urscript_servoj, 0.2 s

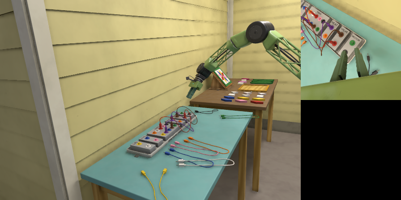R joints 15 44 83 49 51 84, 1019 -115 966, 34 51 -79, 77 -63 -7, 22. Torso joints 554. Base. Camera 361 1349 1400, 54 -80 -26, -84 -54 -8
servoj([0.2668, 0.7704, 1.4499, 0.8590, 0.8867, 1.4580])
rq_move(202)
set_torso([0.554])
set_base([0.000, 0.000, 0.0000])

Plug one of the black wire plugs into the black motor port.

servoj([0.3268, 0.7762, 1.5136, 1.0496, 0.7839, 1.2975])
set_base([0.000, 0.000, 0.0001])
